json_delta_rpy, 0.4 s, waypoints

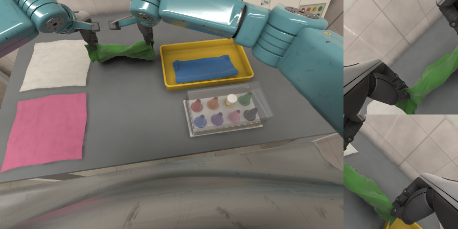R 586 1 142, 4 0 -100, 100 -1 4, 0, tips 16 34 124, 22 46 124, 5 44 124. L 589 181 142, 4 0 -100, -100 1 -4, 0, tips 16 -38 125, 21 -50 126, 5 -48 125. Base. Head -9 66. Camera 118 -9 546, 40 -6 -91, -15 -99 0

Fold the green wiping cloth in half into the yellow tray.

{"right": {"position": {"x": -2.1, "y": -0.6, "z": 9.2}, "rotation": {"roll": -0.1, "pitch": 0.0, "yaw": 0.0}, "thumb": {"thumb_x": 2.2, "thumb_y": 30.4, "thumb_z": -13.9}, "index": {"index_x": -3.9, "index_y": -19.6, "index_z": -10.5}, "middle": {"middle_x": 0.6, "middle_y": -7.4, "middle_z": -5.0}}, "left": {"position": {"x": -2.0, "y": -0.1, "z": 9.5}, "rotation": {"roll": 0.0, "pitch": -0.2, "yaw": -0.2}, "thumb": {"thumb_x": 3.7, "thumb_y": -35.4, "thumb_z": -17.6}, "index": {"index_x": -2.9, "index_y": 23.1, "index_z": -11.7}, "middle": {"middle_x": -0.3, "middle_y": 10.8, "middle_z": -6.5}}, "base": {"forward": 0.0, "left": -0.1, "turn_left": 0.0}, "head": {"pan": -0.1, "tilt": 0.0}}
